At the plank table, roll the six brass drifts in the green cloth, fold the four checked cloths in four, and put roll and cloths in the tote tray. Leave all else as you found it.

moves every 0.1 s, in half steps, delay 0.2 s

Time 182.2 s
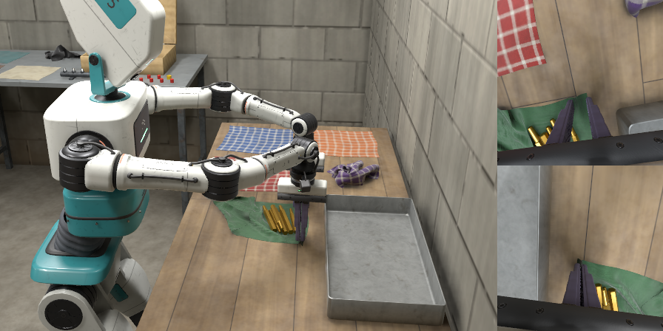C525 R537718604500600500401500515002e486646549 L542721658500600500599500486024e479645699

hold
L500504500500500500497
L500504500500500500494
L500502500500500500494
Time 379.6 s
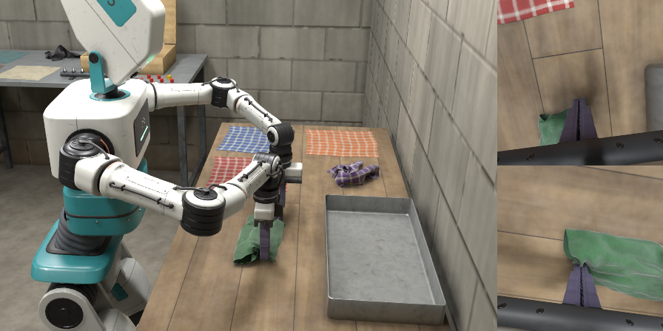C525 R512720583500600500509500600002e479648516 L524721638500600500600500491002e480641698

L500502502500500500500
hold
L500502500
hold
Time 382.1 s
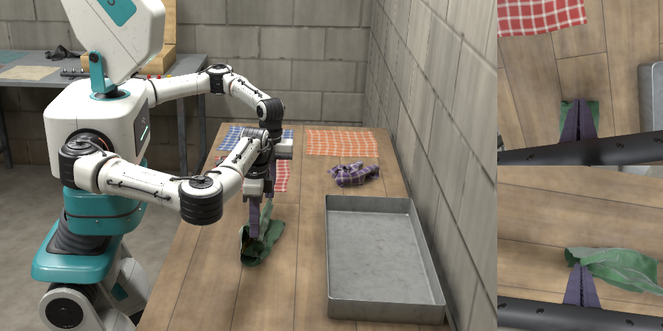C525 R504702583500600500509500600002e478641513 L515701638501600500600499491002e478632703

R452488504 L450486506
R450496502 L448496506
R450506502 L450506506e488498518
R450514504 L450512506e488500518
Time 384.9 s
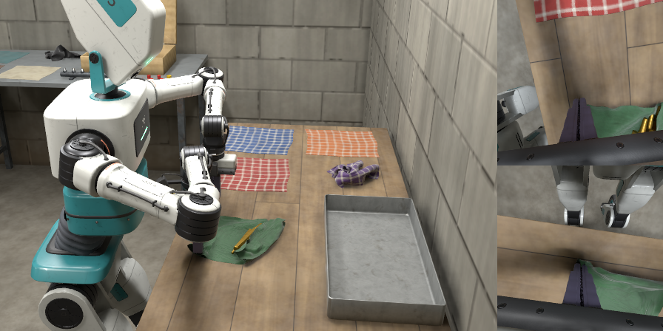C525 R468717586500600500509500600002e476649511 L475716643500600500600500491002e468638717

R496504498 L478502505
R496504496 L478502505
L478504503
R496502498 L480504502
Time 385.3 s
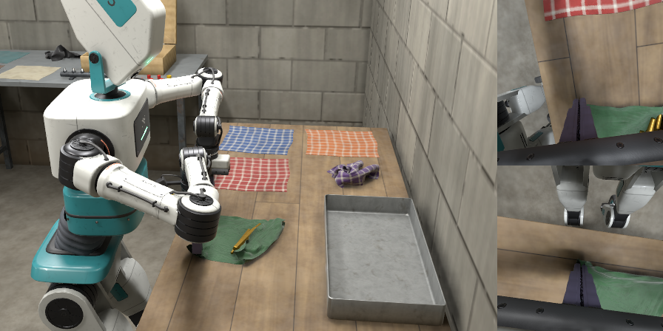C525 R467717586500600500509500600002e476650511 L471717644500600500600500491002e468639718

R496502498 L482502504
hold
L496500500
hold
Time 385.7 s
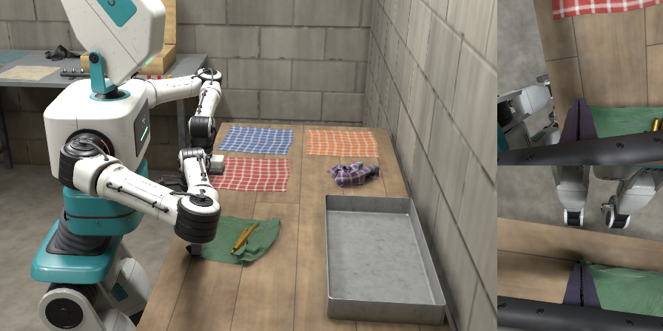C525 R467718586500600500509500600002e476650511 L466718645500600500600500491002e467640719

hold
hold
R500500498500500500528 L500500500500500500528
hold
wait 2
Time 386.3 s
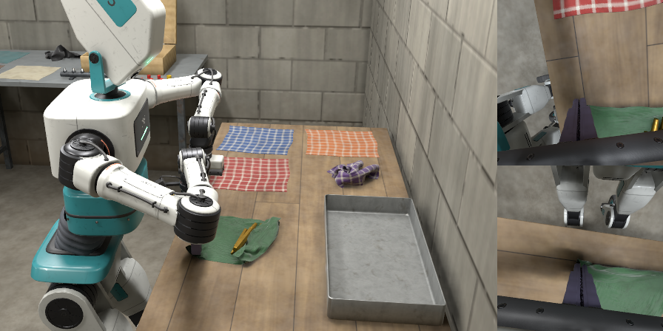C525 R467718586501600501509499600002e476650511 L466718645500600500600500491002e467640719

hold
hold
L500500500
hold
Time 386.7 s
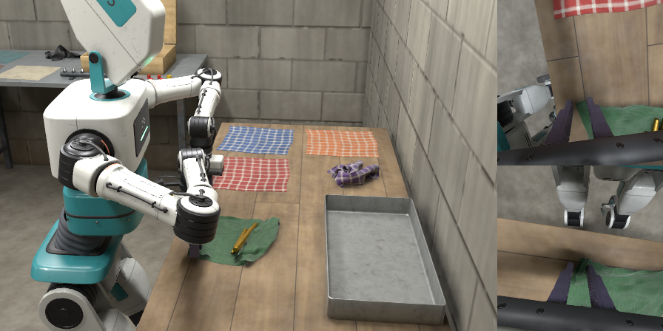C525 R466718586500600500509500600030e476650511 L466718645500600500600500491030e467640719

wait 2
R500486498500500500504 L500486502500500500504e498486504
R501472494 L503472506e496476504
R506460485 L509460507
R512454481 L521456508
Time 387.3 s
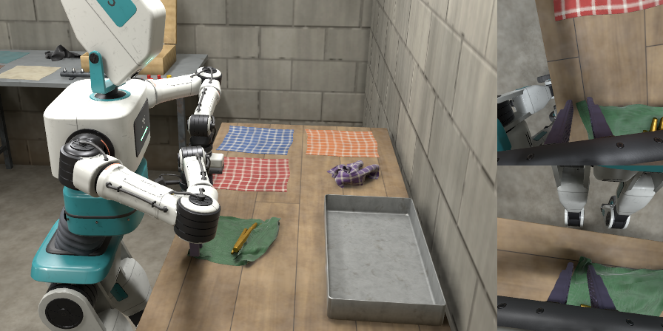C525 R466717585500600500509500600030e476649511 L466717645500600500600500491030e467639719

R520462478510500499500 L543460507494500501500
R525474475522500499500 L563468505490500501500
R529480472526500499500 L571474502488500501500
R531484474524500497500 L574478499488500499500
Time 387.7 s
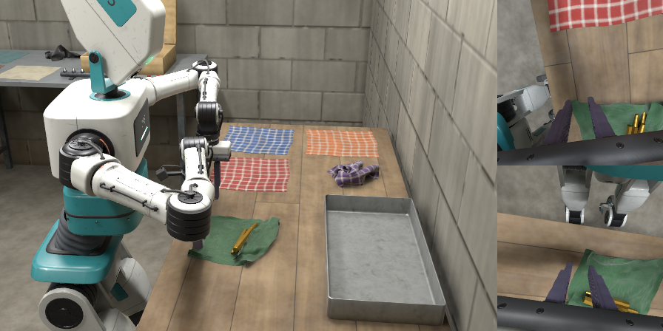C525 R470707581501600506509494599034e473645504 L473707647499600497600500491034e464634722

R531486474522500497500 L575480501490500499500
R533484474522500497500 L575480501490500499500
R533484472522500497500 L570482498490500501500e507496493
R529488476518500498500 L564484499490500501500e509496491
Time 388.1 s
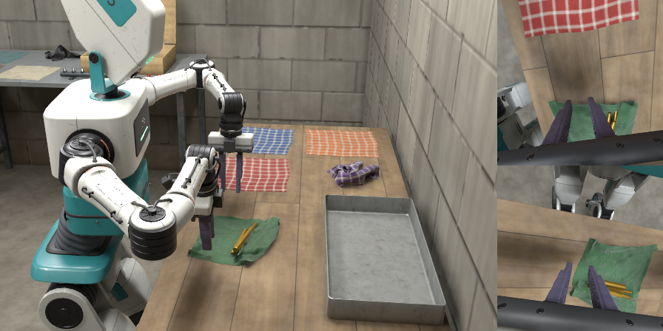C525 R477703575502597524509476597034e458644488 L489702647499599488600500491034e462633724

R526490481516500498500 L555486502492500499500e507494491
R520492484514500500500e463496480 L544490501494500499500e505498493
R516492486510500499500 L534490500496500498500
R511494491508500499500 L526492501
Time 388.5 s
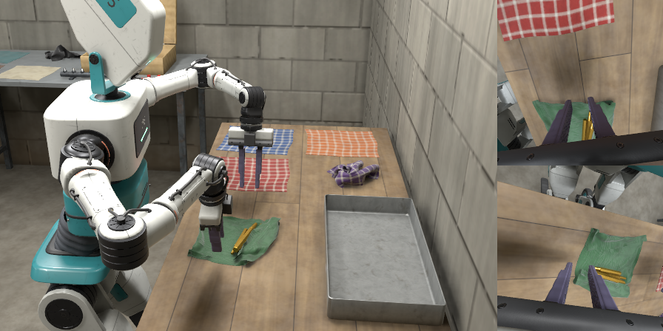C525 R483701570503593538508462592034e446644479 L503699647498598481600501491034e463633722

R505498495 L514498500498500500500
L506498499
R500500500
hold
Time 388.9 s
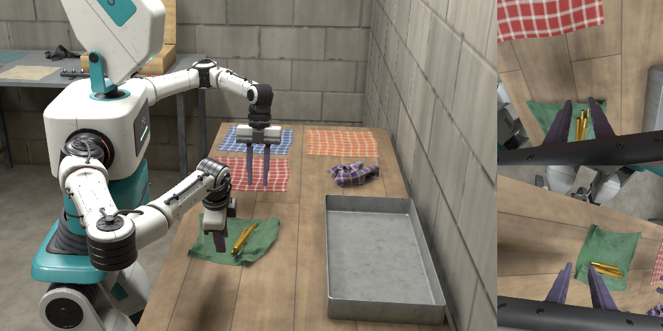C525 R485700568504591542508458590034e441643477 L508697646497598479600501490034e465633721

R500500500500498498500
R502502504496486496500 L504504496504498498500
R505502507491474493500 L507508489505498495500
R507502507491468491500 L509510487505500493500
R507504507491468491500 L507508489505500495500
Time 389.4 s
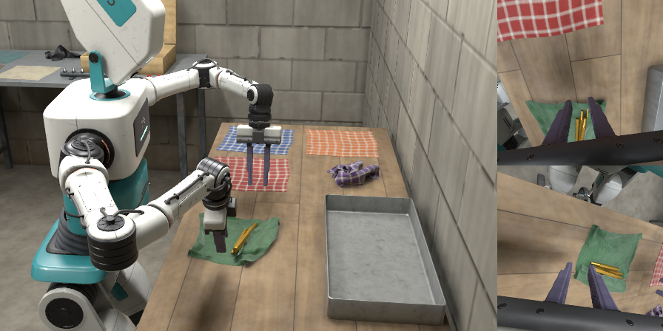C525 R485700568503591541503459591034e442643478 L508697646498598480600500491034e465633721

R507504507491468491500 L507508487507500495500
R507502507491468491500 L507508487507500495500
R505502507489468491500 L507508489505500495500
R505502509489468491500 L509508489505498493500
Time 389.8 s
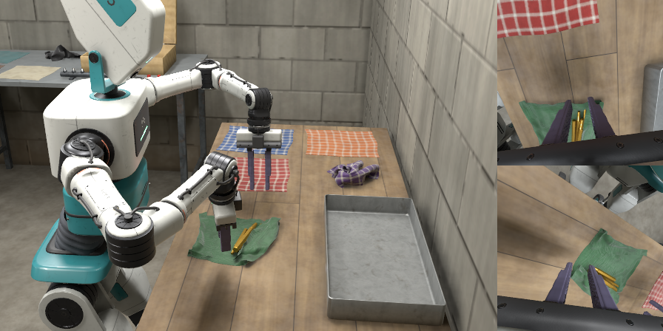C525 R487700570500594535478466591034e450644482 L509699643502599485600496491034e468632717

R507502509491468491500 L509508487505500493500
R507504507491468491500 L507508487507500495500
R505504507491468491500 L507508489507500495500
R507504507491468491500 L507510489505498495500
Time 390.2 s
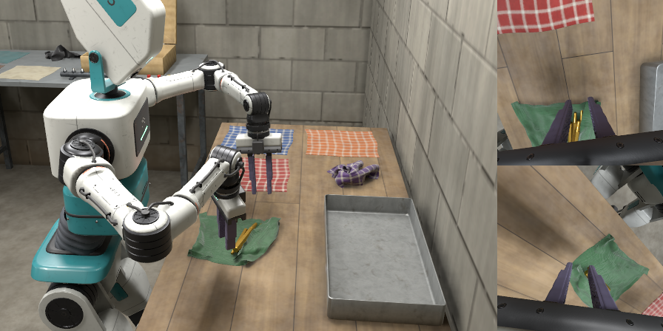C525 R488701572499596527454475585034e456644486 L511701641507599490599492491034e471632714

R507504507491468491500 L507510489505498495500
R505504507491468491500e523492522 L507510489505500495500
R505504505491468491500e520490520 L507508489505500495500
R505504507491468491500 L507510491505500493500
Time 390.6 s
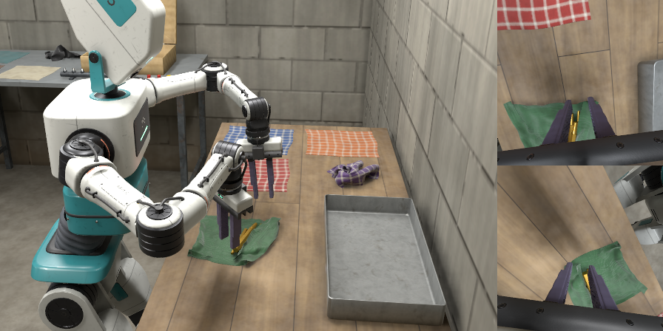C525 R489702574499598520433485572034e462644491 L513703638510599495599489492034e474632710

R505508509491466493500 L505512489503500494500
R507510511490466497500 L505514487501500492500
R507512511490468499500 L507516487499500492500
R505514511492466499500 L507516489499500492500
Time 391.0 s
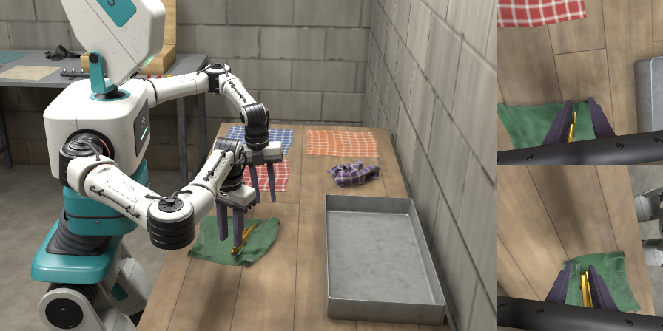C525 R490703575501599513416494553034e466643495 L514705636515599498599485491034e476632706

R505516511492466497500 L505516489499500492500
R503516512492466497500 L503516490499500492500
R505514509492466499500 L505516489499500492500
R505514507492470499500 L505516491499500492500e503502494
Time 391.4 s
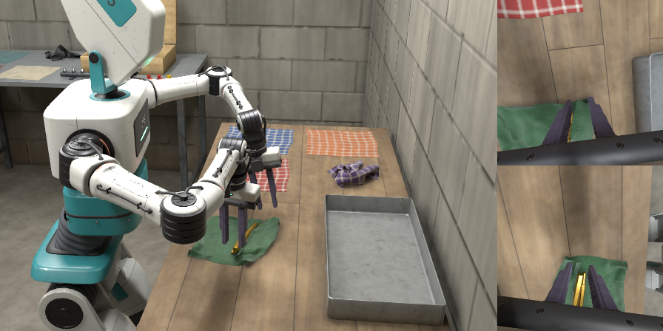C525 R492706578500600506405498530034e471644502 L515709633521598498597479491034e477634705

R503508506494482499500 L503510494
hold
R500500500
hold
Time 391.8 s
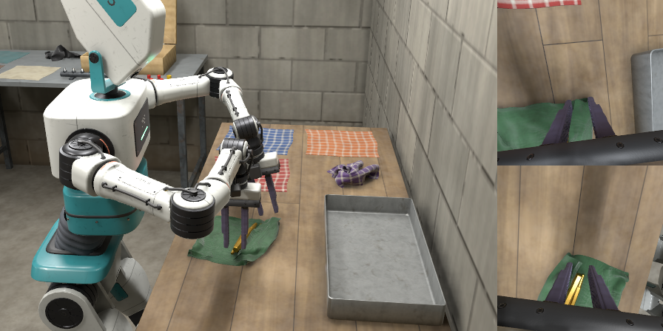C525 R493709580500600500400500509034e475644507 L516712631526597498596474491034e477635704

R500502500
R502514502 L500508500
R502526502 L500516500
R504532502 L500520500
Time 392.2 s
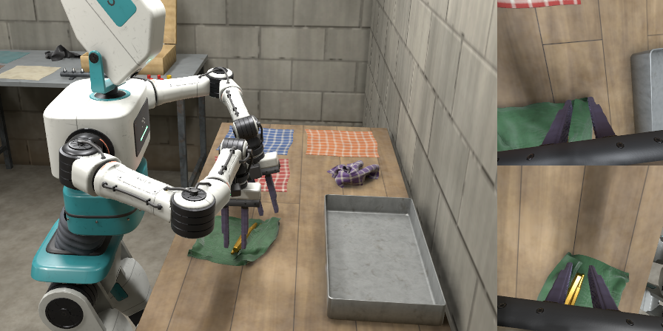C525 R493709580500600500400500509034e475644507 L516712631526597498596474491034e477635704

R504532504 L500518498
R502528504 L500518498
R502524502 L500516500
R502520502 L500512500
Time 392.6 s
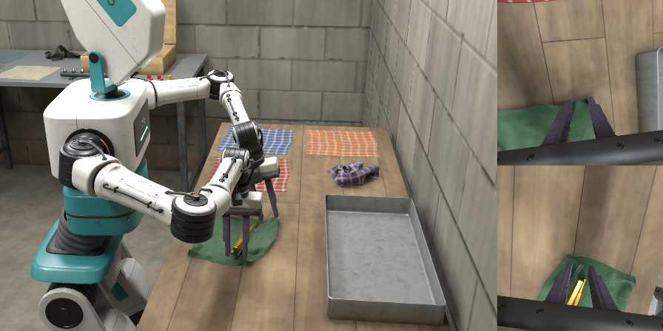C525 R494716580500600500400500509034e475648508 L516716631526597497596474491034e477637703

R502516502 L500508500
L500504500
R500502500
hold
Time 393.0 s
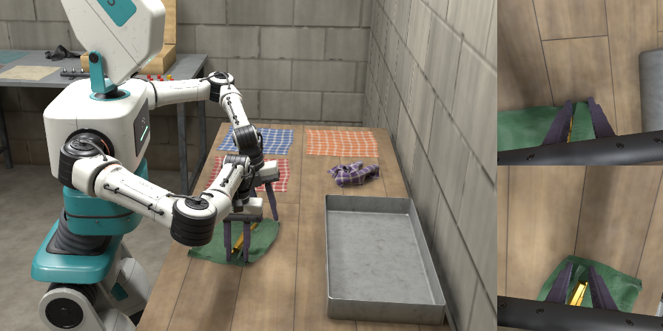C525 R494720581500600500400500509034e475650508 L516719631526597498596474491034e478638703

hold
R502500500500500500488 L502502500500500500490
R504500500 L504502500500500500490
R504500500 L504502500500500500490
L504502500
R502500500 L504502500500500500490
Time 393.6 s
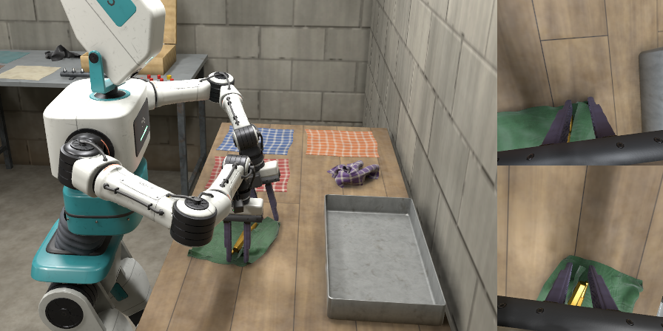C525 R494720580500600500400500509034e475650508 L516719631526597498596474491034e478639703

hold
L500500498
hold
hold
hold
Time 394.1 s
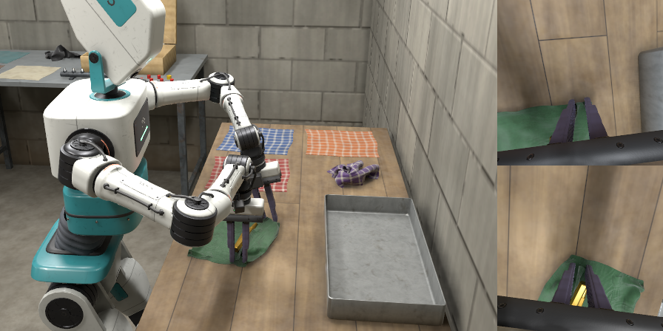C525 R495720580500600500400500509022e475650508 L517719631526597498596474491020e478639703

R500500500500500500490 L500502500500500500492
L502502500
R502500500
L502502500
hold
L502500500
hold
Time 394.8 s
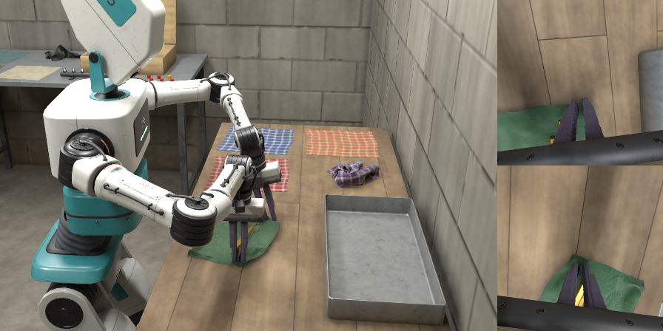C525 R495720580500600500400500509012e475650508 L517719631526597498596474491013e478639702

hold
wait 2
R502500500500500500494 L502500500500500500493
R502500500500500500494 L502500500500500500493
R502500500500500500494 L502500500500500500493
